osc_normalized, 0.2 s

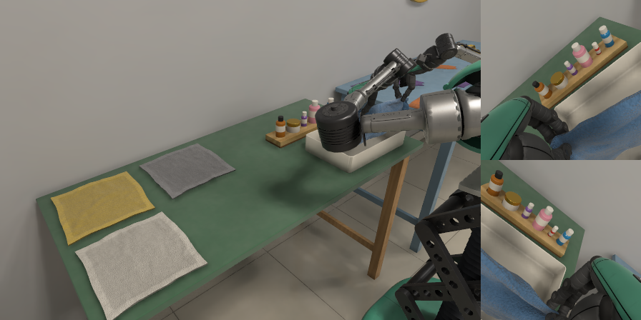R 426 -188 205, 0 0 -100, 100 -4 0, 0, tips 18 33 124, 24 48 125, 6 46 125, -10 43 56, -22 42 51. L 435 33 203, 0 0 -100, -100 4 0, 0, tips 18 -46 121, 24 -60 126, 5 -56 123, -10 -43 56, -22 -42 51. Base. Camera -159 982 694, 68 -51 -53, -62 -79 -4

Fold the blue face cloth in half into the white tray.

[0.000, 0.000, 0.000, 0.000, 0.000, 0.000, 1.00, 0.000, 0.000, 0.000, 0.000, 0.000, 0.000, 0.000, 0.000, 0.000, 0.000, 0.000, 0.000, 0.000, 0.000, 0.000, 0.000, 0.000, 0.000, 0.000, 0.000, 0.000, 1.00, 0.000, 0.000, 0.000, 0.000, 0.000, 0.000, 0.000, 0.000, 0.000, 0.000, 0.000, 0.000, 0.000, 0.000, 0.000, 0.000, 0.000, 0.000]
